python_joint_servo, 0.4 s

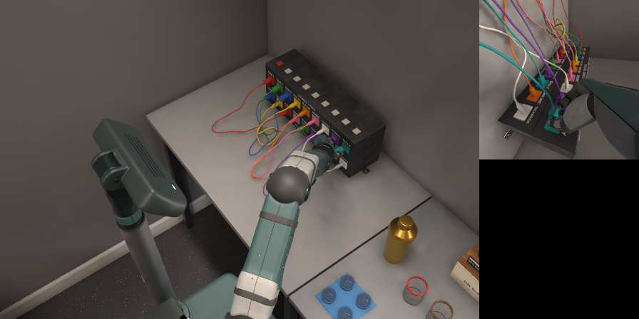R joints -34 50 87 -15 -62, 683 394 141, 74 -14 -66, 19 98 0, 7, tips 15 32 125, 15 62 126, 7 45 62. Torso joints 697. Base. Camera -132 -382 1497, 30 54 -78, 83 -55 -6
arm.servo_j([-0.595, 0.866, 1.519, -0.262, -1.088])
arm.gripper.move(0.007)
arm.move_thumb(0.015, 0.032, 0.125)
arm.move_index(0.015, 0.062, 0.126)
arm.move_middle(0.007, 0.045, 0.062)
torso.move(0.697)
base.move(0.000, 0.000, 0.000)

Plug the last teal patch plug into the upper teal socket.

arm.servo_j([-0.595, 0.880, 1.571, -0.422, -1.187])
arm.gripper.move(0.000)
arm.move_thumb(0.016, 0.042, 0.122)
arm.move_index(0.017, 0.052, 0.123)
arm.move_middle(0.007, 0.045, 0.063)
